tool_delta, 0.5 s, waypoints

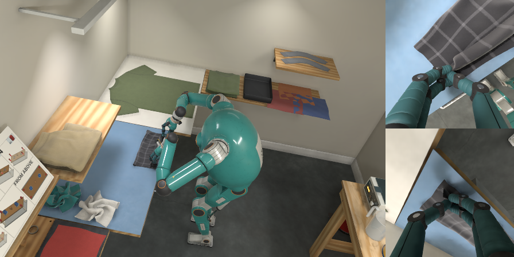R 0 1516 1705, -39 92 5, 55 28 -79, 0, tips 0 -6 143, 12 6 145, -12 6 146. L -46 1510 1442, -40 91 7, 74 28 61, 0, tips 0 3 144, 12 -4 147, -12 4 143. Base. Camera 2351, 8 64 76, 99 -13 0

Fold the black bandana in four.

R495495510496503500500t500508497i500493497m500493497 L503497513497496500500t500481488i500519490m500509494
